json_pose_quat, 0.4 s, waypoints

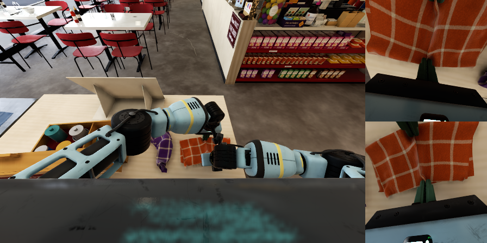R 350 -130 24, 33 3 -94, 7 -100 0, 3. L 472 -118 26, 7 0 -100, 1 100 0, 2. Base. Head 0 52. Camera 107 0 623, 62 0 -78, 0 -100 0
{"right": {"position": [0.350, -0.130, 0.024], "rotation": [0.007, -0.985, -0.035, -0.167], "gripper": 0.003}, "left": {"position": [0.472, -0.118, 0.026], "rotation": [0.035, 0.005, 0.999, 0.002], "gripper": 0.002}, "base": [0.000, 0.000, 0.000], "head": [-0.002, 0.899]}

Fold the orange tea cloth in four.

{"right": {"position": [0.350, -0.129, 0.043], "rotation": [0.007, -0.986, -0.035, -0.160], "gripper": 0.006}, "left": {"position": [0.472, -0.118, 0.044], "rotation": [0.027, 0.005, 1.000, 0.002], "gripper": 0.000}, "head": [-0.004, 0.899]}
